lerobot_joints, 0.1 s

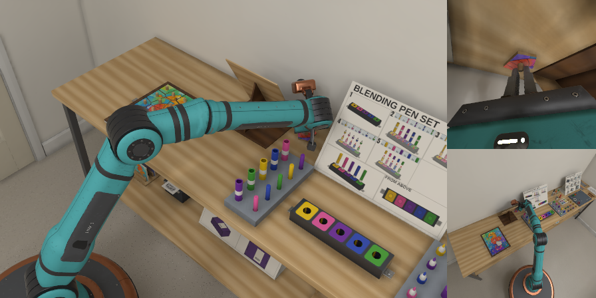R joints -7 29 77 36 62 -89, 964 231 29, 19 55 -81, -98 17 -11, 11. Base. Camera 370 -842 1092, 19 69 -69, 96 -27 -1
{"j1.pos": -7.1, "j2.pos": 28.6, "j3.pos": 77.0, "j4.pos": 36.5, "j5.pos": 62.2, "j6.pos": -89.4, "grip.pos": 10, "forward.pos": 0.0, "left.pos": 0.0, "turn_left.pos": 0.0}

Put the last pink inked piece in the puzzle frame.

{"j1.pos": -7.2, "j2.pos": 27.9, "j3.pos": 76.3, "j4.pos": 35.6, "j5.pos": 62.6, "j6.pos": -88.7, "grip.pos": 0, "forward.pos": -0.1, "left.pos": -0.2, "turn_left.pos": 0.0}
